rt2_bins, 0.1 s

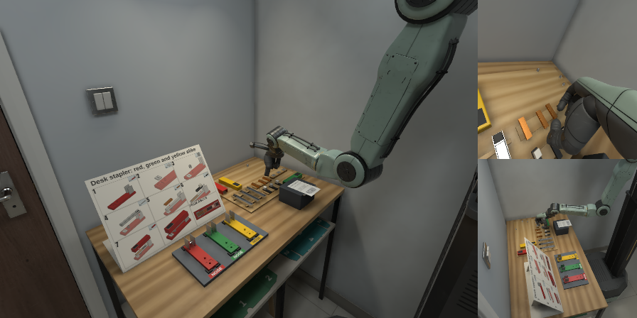R 607 -173 852, 11 8 -99, 53 -85 -1, 11, tips 22 35 129, 24 78 130, 7 52 89, -13 48 80. Base. Camera -30 630 1383, 66 -63 -41, -70 -71 -2

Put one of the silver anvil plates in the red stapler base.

0 131 115 125 130 127 103 231 128 128 128 128 128 128 128 128 128 128 128 128 128 128 128
